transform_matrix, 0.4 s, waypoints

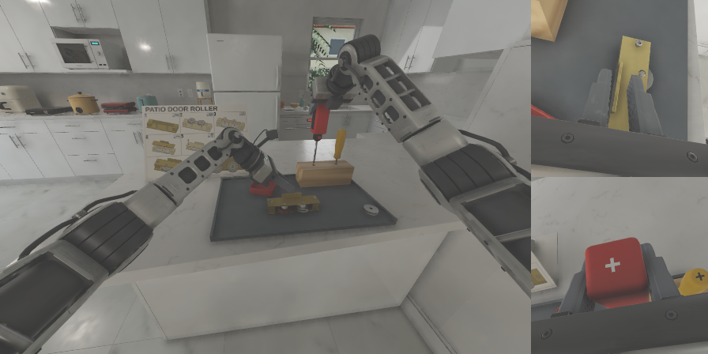R 704 -266 271, 80 -3 -59, -4 -100 -1, 42. L 565 -140 80, -2 -76 -65, -100 2 0, 18. Base. Camera 131 -12 348, 87 -12 -47, -14 -99 0
right matrix: 0.594 -0.040 0.803 0.704 -0.029 -0.999 -0.028 -0.266 0.804 -0.007 -0.595 0.271; gripper: 0.042
left matrix: -0.012 -1.000 -0.019 0.565 -0.645 0.022 -0.764 -0.140 0.764 0.003 -0.646 0.080; gripper: 0.018
base: 0.000 0.000 0.000

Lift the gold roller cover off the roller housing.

right matrix: 0.594 -0.040 0.804 0.704 -0.028 -0.999 -0.029 -0.266 0.804 -0.006 -0.594 0.243; gripper: 0.032
left matrix: -0.006 -1.000 -0.012 0.564 -0.645 0.013 -0.764 -0.141 0.764 0.004 -0.645 0.072
